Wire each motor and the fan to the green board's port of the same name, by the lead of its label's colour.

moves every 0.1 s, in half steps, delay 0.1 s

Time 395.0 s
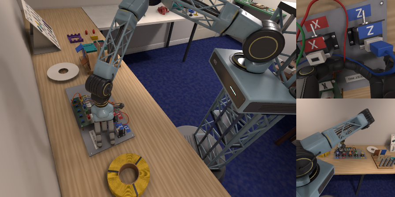C546 R465683371502600496526495404000t500486657i530602674m500505660r470602673e507536449

R503492496i500498501
hold
R500498500
Ri500499500
hold
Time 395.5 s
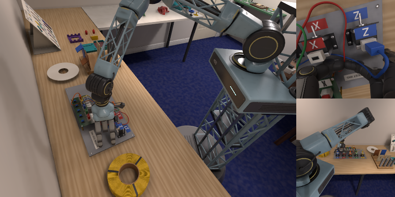C546 R466681371502600496526496404000t500486657i530600675m500505660r470600675e507535448

Ri500499500
Ri500497501
hold
R503498501500498500500i500497501
R505494502500496500500
R508488503500492500500
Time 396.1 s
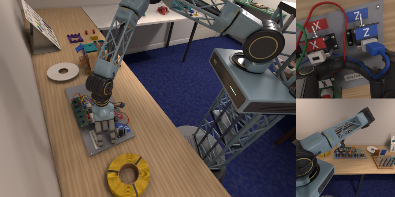C546 R466681371502600496527496404000t500486657i530595676m500505660r470600675e508535449

R509484505500488500500
R511478504500488500500
R511472504500490500500
R510466502500490500500
R509462500500490500500
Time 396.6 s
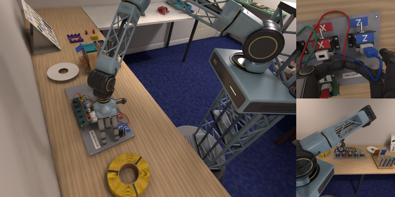C546 R468676372502600496536496407000t500486657i530595676m500505660r470600675e509531451

R509458500500490500500
R510454502499488498500t500504498
R511450504499488498500
R511452504500488500500
R509462505500490500500e514480516
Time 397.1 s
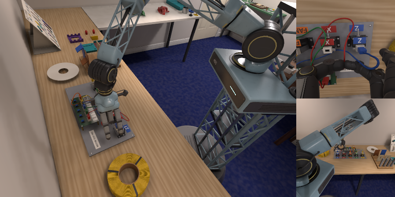C546 R471664372503600496545495411000t500486657i530595676m500505660r470600675e513523454

R505474502
R503488501
R500496500500498500500
hold
hold
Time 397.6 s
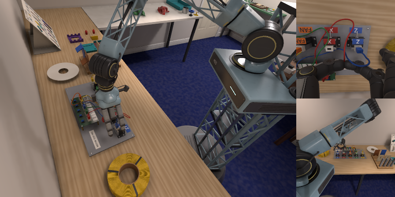C546 R472659373503600496549495413000t500486657i530595676m500505660r470600675e515520456

hold
hold
R496498497
R490496494
R481492489
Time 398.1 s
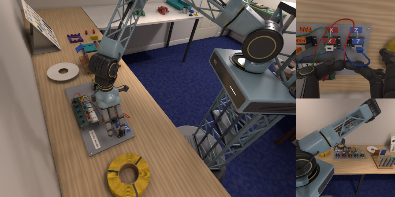C546 R471659372503600496549495413000t500486657i530595676m500505660r470600675e515520456

R477490484
R476486482
R476482482
R481476487
R485470492
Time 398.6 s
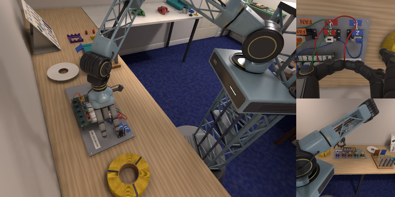C546 R465655368503600496549495413000t500486657i530595676m500505660r470600675e513520452

R490466494
R494464496
R496470497
R499480498
R499492498
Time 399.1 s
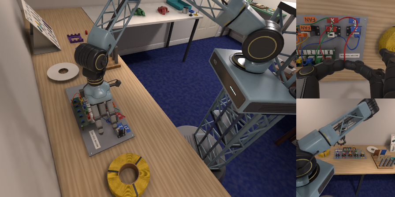C546 R463647367503600496549495413000t500486657i530595676m500505660r470600675e515517452

hold
hold
hold
hold
R506492504500498500500
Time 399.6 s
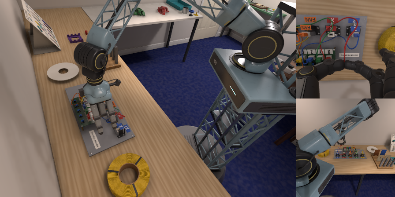C546 R463647367503600496549495413000t500486657i530595676m500505660r470600675e515516452

R513482509500494500500
R527472516500488500500e518482525
R541468521500480500500
R553474528502468499500
R564484532502458499500
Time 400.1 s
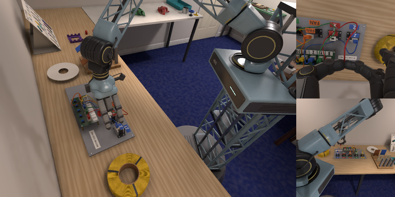C546 R472641371503600497562496421000t500486657i530595676m500505660r470600675e520511458

R569496534500452500500
R572502535500450500500
R573504532502448499500e524496542
R571506528502448499500
R569516525502446499500
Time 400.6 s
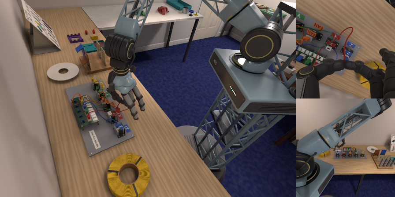C546 R488641379503600499588497452000t500486657i530595676m500505660r470600675e526508466

R568524521500446500500
R561536513499448498500
R554544506499452498500
R547550500500454500500e482534500
R545554496500456500500e479538497
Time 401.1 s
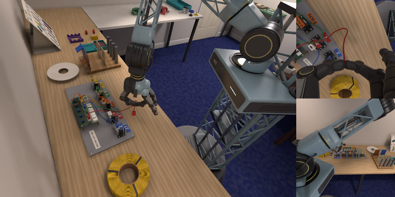C546 R504649383503600500600497498000t500486657i530595676m500505660r470600675e528510472

R543556493500456500500e474542492
R541556494500456500500
R539554493500458500500
R539552495500460500500
R531542496500468500500
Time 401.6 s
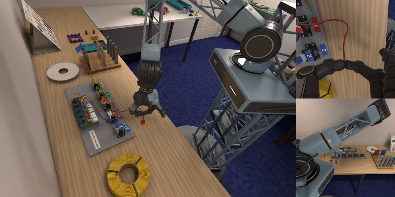C546 R515664381503600502593497536000t500486657i530595676m500505660r470600675e522520469

R521528497498478501500
R510512498
R504504498500498500500
hold
R500500500
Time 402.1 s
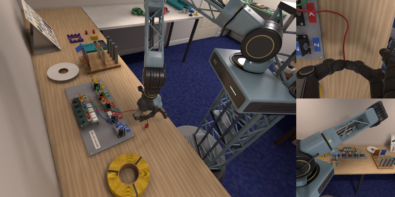C546 R519669380502600502587497549000t500486657i530595676m500505660r470600675e519524467

hold
hold
hold
hold
R498508501
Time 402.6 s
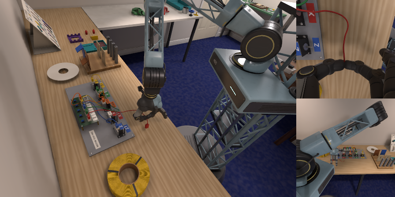C546 R519669380502600502587497549000t500486657i530595676m500505660r470600675e519524467

R499518503
R497532504
R496540506e490538502
R495540509e492538506
R495536513e494532507
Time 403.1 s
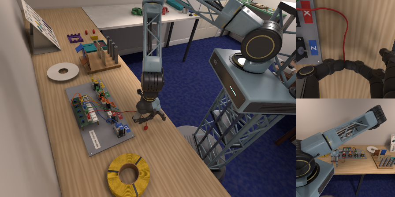C546 R518677382503600502587497549000t500486657i530595676m500505660r470600675e517531468

R492532515
R492530515
R492528515
R491526513
R494522510
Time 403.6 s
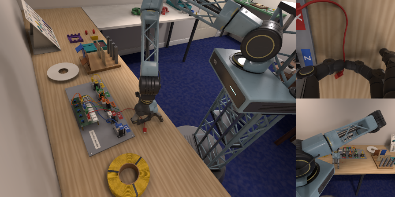C546 R516684385502600502587497549000t500486657i530595676m500505660r470600675e516536469

R496514506
R498510505
hold
hold
R500506504
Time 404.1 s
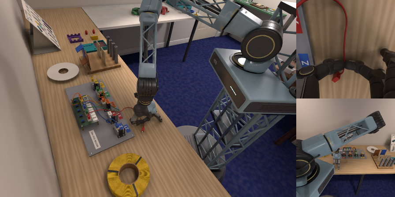C546 R515686386504600503588495548000t500486657i530596675m500505660r470600674e515538468

hold
hold
hold
R503504507
R507504510497500504500
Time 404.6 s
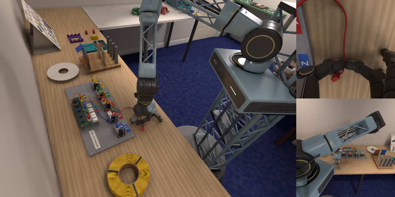C546 R515686386504600503588495548000t500486657i530596675m500505660r470600674e515538468

R513502514499502503500
R518500516498502501500
R518500514498502501500
R513498509498502501500
R508500503
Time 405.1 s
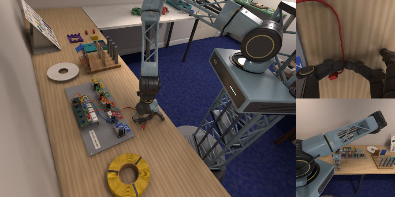C546 R519686390505600503588494546000t500486657i530595676m500505660r470600675e517537471

R503500501
Re503506505
hold
hold
hold
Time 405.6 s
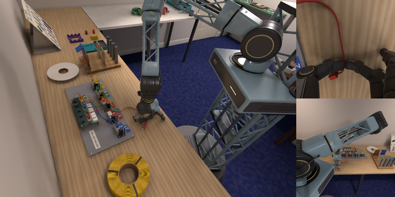C546 R519686390505600503589494546000t500486657i530595676m500505660r470600675e517537472

Rt500500499i500506497m500499497r500506496
Rt500492500i500519490m500511499r500517489
Rt500487501i500520489m500519500r500518488
Rt500486501i500516490m500519501r500515489
Rt500491501i500512491m500513501r500511491
Ri500510492m500505500
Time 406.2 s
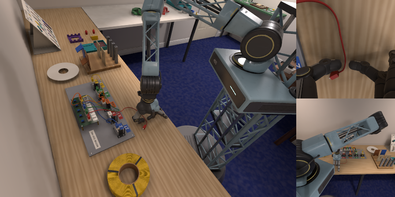C546 R519686390505600503589494546025t500475658i530616665m500523660r470618662e517537472

Rm500501500r500505496
hold
Ri500502498
hold
hold
hold
Ri500503497
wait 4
R500492500
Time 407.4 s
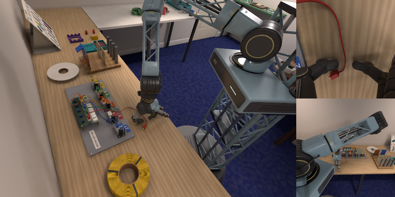C546 R519686390505600503589494546031t500472658i530622659m500526660r470625657e517537472

R501482497500502500500
R502468490500506500500
R503462483500512500500
R502464468501522502500
R504474456499530503500e491502482
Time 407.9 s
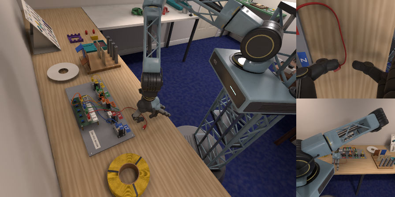C546 R520679387505600503591495540031t500472658i530622659m500526660r470625657e518533471

R503484459499528503500e490510485
R503490470498520501500e493510490
R502496486500510500500
hold
R500500500
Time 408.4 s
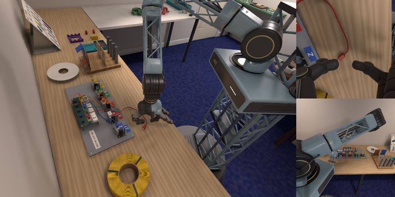C546 R520676379504600502597496523031t500472658i530622659m500526660r470625657e516533468

hold
hold
hold
R500494500500512500500
R500488500500528500500
R500480500500546500500
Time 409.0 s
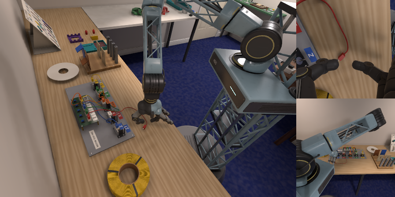C546 R520675379504600502598496517031t500472658i530622659m500526660r470625657e516533468

R500474500499560498500e515498526
R497472499499568498500e515500528
R496480500498568501500e514502524
R495502498500556500500e504514514
R496524497500540500500
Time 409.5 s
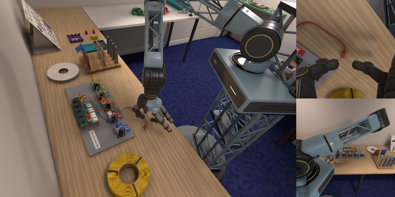C546 R519670379504600499593496463031t500472658i530622659m500526660r470625657e520532473

R497532499500522500500
R500526500
R501514502
R499506503500500500500
R500502500
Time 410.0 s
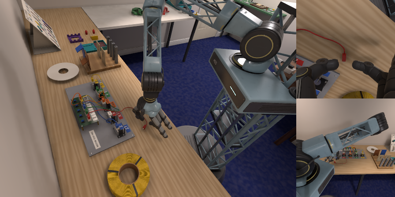C546 R519676379504600498587496451031t500472658i530622659m500526660r470625657e519538474

hold
hold
R500508500
R498518501
R497532499500502500500
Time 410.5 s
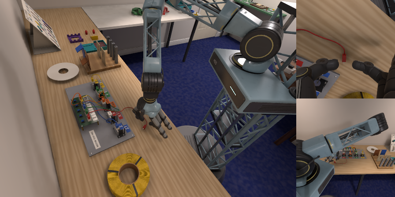C546 R519677379504600498587496451031t500472658i530622659m500526660r470625657e518539474

R499540498
R499540498
R500536500
R500528500e496530502
R500520500
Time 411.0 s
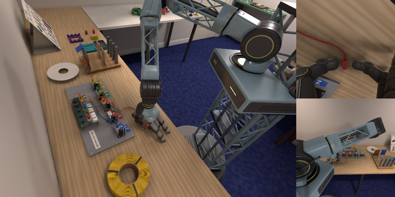C546 R519687379504600498586496450031t500472658i530622659m500526660r470625657e516546472

R500514500
R500510500
hold
hold
R504506498t500500501i500502498m500498500
R505506497t500503501m500495500
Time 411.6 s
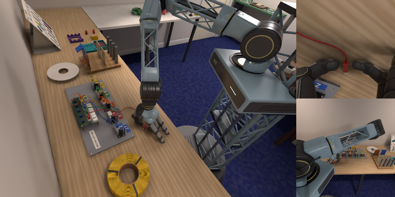C546 R518688379503600498586497450029t500473657i530622659m500525660r470625657e516549472

hold
Rm500495500
Rt500503501m500495500
Rm500495500
Rt500503501m500495500
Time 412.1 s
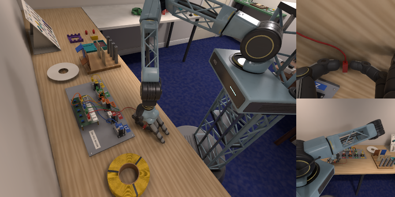C546 R519688379503600498586497450020t500475656i530621660m500519660r470625657e516549472

Rt500503501m500496500
Rt500503501m500496500
Rt500503501m500496500
Rt500504502m500496501
Rm500496501
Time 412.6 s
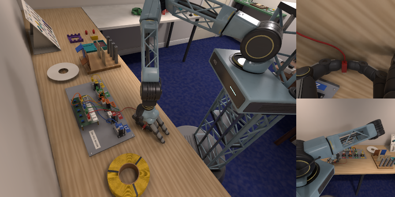C546 R519688379503600498586497450011t500479656i530621660m500513660r470625657e515549472

Rt500499501m500499500
Rt500500499i500502498m500497498r500498501
R503506501t500502499i500498501m500494496r500495505
Rt500503499i500494505r500493506
R503502501499502498500i500493506r500492506
R503494501t500504500i500494505m500494498r500492506
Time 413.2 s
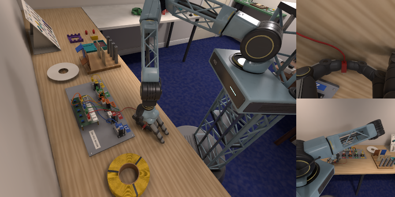C546 R519689379503600498586496450008t500480656i530617664m500511659r470621660e516549472

R501484502500500500500t500503500i500494505r500492506
R497464504500496500500i500494504r500492505
R492448506504490498500t500503499r500492505
R480438518507478497500i500497502r500492505e508432489
R470434525513466494500i500496502r500492505e508428483
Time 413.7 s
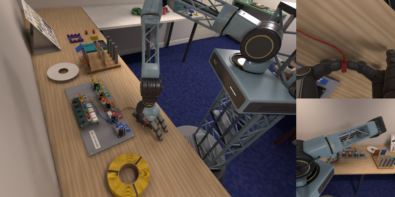C546 R518682380504600499588496452007t500480657i530608670m500511660r470608670e517543473

R462434536516456492500r500492505e508428479
R456436538519450493500i500497502r500495503e505432469
R450442539524448495500i500496502e501438464
R442448536527448496500
R431458533530450499500
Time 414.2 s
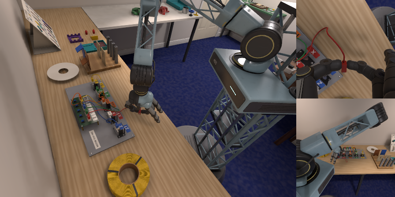C546 R509665389506599516599495488007t500480657i530604673m500511660r470599675e519524467

R423468530531454501500i500497501
R419478525533456504500e477480429
R415484522535458508500i500497501m500495497e476490430
R414490519534460511500i500496502
R416494513532462511500
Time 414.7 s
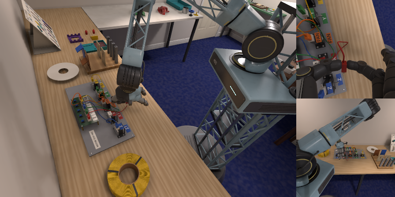C546 R489657397494591542596493528007t500480657i530598675m500511660r470599675e515517452

R421500506528468513500
R430508498524476513500
R441516488519484511500
R450520484513490509500
R465518486509494509500e483530464
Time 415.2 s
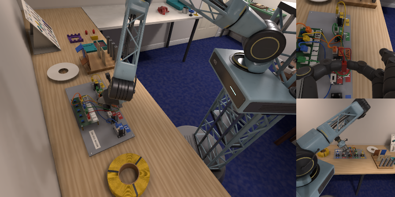C546 R469657399475578557586492550007t500480657i530595677m500511660r470599675e509519435

R477512489505496506500e489522481
R488506494504498503500
hold
hold
hold
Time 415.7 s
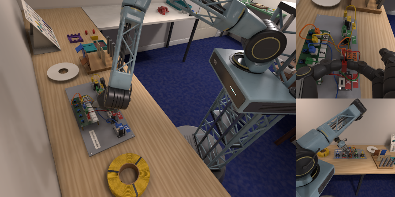C546 R464660397470574561585492552007t500480657i530595677m500511660r470599675e506523430

R504502494
R507506488499500503500
R512510479
R516514477
R514520478
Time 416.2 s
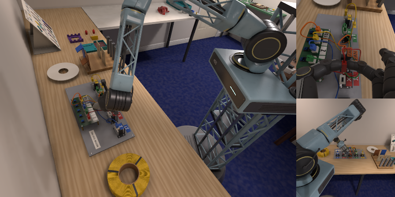C546 R465661394469574560585493552007t500480657i530595677m500511660r470599675e506524428

R510524484
R506524493498500501500
R503522496
R502516499
R500512500500498500500
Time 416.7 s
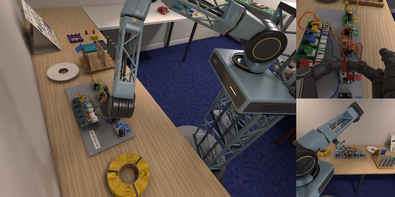C546 R467667391469574560585494552007t500480657i530595677m500511660r470599675e504529425

R500506500
hold
hold
hold
R499500503
R496500506
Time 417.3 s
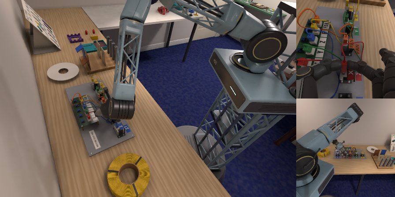C546 R467668391468574560585494552007t500480657i530595677m500511660r470599675e503530425

R494502512
R492504515
R492506515
R493508512
R495512509
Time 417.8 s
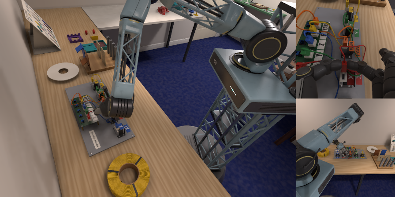C546 R466669394468574560585494552007t500480657i530595677m500511660r470599675e504530426

R498514505
R499510503
R498506501
hold
hold
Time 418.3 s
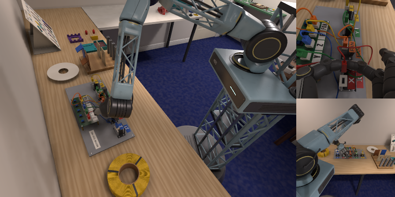C546 R465672395468574560585494552007t500480657i530595677m500511660r470599675e503532427

hold
R502500499497500499500
R503500496494502496500
R503498496486502489500i500501499m500494497r500500499e508494540
R504494494477502484500r500501499
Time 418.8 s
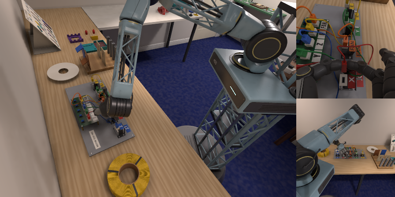C546 R465672394470576558585494552007t500480657i530595677m500511660r470599675e503532428

R503494496475502485500r500500499
R503496496479502488500r500498501
R501500497488500493500
hold
hold
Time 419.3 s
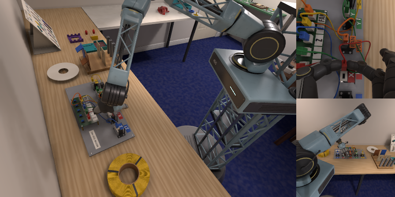C546 R466671393479587545585494552007t500480657i530596676m500511660r470597675e507530440

hold
R501498497491500495500
R503496496481502489500t500504499i500501499
R505496496469502481500
R505498496463502478500e527516595
